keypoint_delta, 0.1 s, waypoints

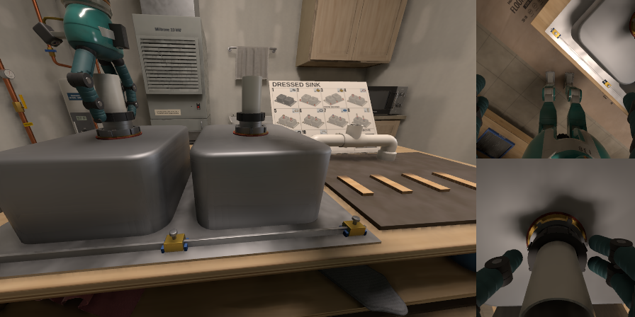R -230 20 311, -1 100 0, -12 0 99, 63, tips 0 -41 145, 12 39 147, -12 39 147. L -309 -155 107, 0 100 0, 70 0 72, 126, tips 0 75 145, 12 -74 147, -12 -74 147. Base. Head -46 20. Camera 195, 0 34 94, 100 0 0

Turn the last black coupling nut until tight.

R500501500546501529453500470t500505500i500495500m500495500 L500501500500500500500499500 B500500500 E502499
